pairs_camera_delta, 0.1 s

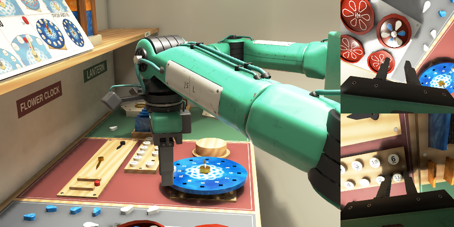R -22 74 1279, 3 96 27, 16 -27 95, 30. L -7 107 737, 3 96 26, -11 -26 96, 36. Base. Camera 435, -3 -96 -26

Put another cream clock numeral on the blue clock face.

R: position x=+0 y=+1 z=+0 grip=-30 | L: position x=+0 y=+0 z=+0 | base forward=+0 left=+0 turn_left=+0.0
